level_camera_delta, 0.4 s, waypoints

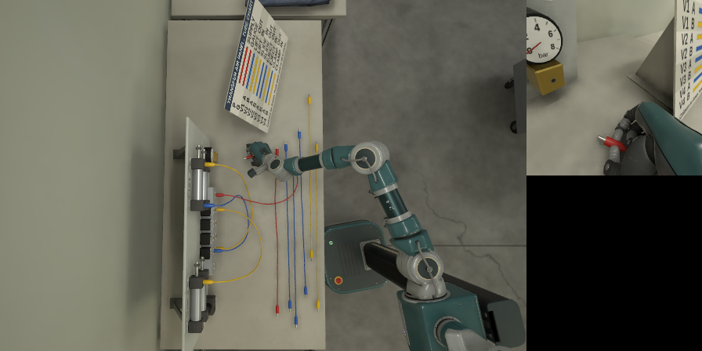R -61 1322 174, -38 91 -14, -32 1 95, 0, tips 17 35 105, 19 56 108, 7 45 63, -10 43 56, -20 38 54. Camera 1320, 0 100 7, 100 0 0

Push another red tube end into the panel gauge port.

R492477497480509494499t503520488i505480486m500500500r499500500l501500500
